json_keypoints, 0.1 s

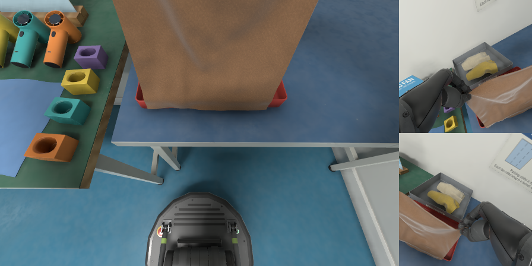R 519 -154 1063, 0 21 -98, 100 1 0, 0, tips 14 39 125, 24 47 125, 7 48 125, -10 43 56, -22 42 51. L 517 98 1062, 0 -21 -98, -100 -1 0, 0, tips 16 -42 124, 24 -49 125, 6 -45 124, -10 -43 56, -22 -42 51. Base. Head 0 45. Camera 255 0 1087, 39 0 -92, 0 -100 0
{"right": {"points": [518.9, -179.6, 1180.7, 509.0, -154.4, 1063.4, 529.0, -154.2, 1063.4], "thumb": [13.7, 39.2, 124.8], "index": [23.9, 47.0, 124.6], "middle": [6.6, 48.4, 125.2], "ring": [-10.2, 43.4, 55.8], "little": [-21.9, 42.1, 50.9]}, "left": {"points": [517.3, 123.2, 1179.7, 507.2, 98.1, 1062.3, 527.2, 98.2, 1062.3], "thumb": [16.1, -42.1, 124.4], "index": [24.4, -49.4, 125.5], "middle": [5.7, -45.0, 123.8], "ring": [-10.0, -43.2, 56.1], "little": [-21.8, -41.5, 50.9]}, "base": [0.0, 0.0, 0.000], "head": [-0.002, 0.784]}

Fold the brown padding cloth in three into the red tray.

{"right": {"points": [535.4, -178.9, 1171.9, 525.7, -153.7, 1054.6, 545.7, -153.5, 1054.7], "thumb": [20.2, 75.5, 106.1], "index": [17.8, 31.4, 116.5], "middle": [3.7, 31.3, 114.9], "ring": [-10.3, 43.7, 55.6], "little": [-21.4, 41.8, 51.4]}, "left": {"points": [534.2, 122.8, 1170.5, 524.1, 97.8, 1053.2, 544.5, 97.9, 1053.1], "thumb": [20.6, -80.0, 101.6], "index": [17.3, -29.7, 115.5], "middle": [3.8, -28.7, 113.1], "ring": [-10.1, -43.4, 56.0], "little": [-21.1, -40.7, 51.6]}, "base": [0.0, -0.1, 0.000]}
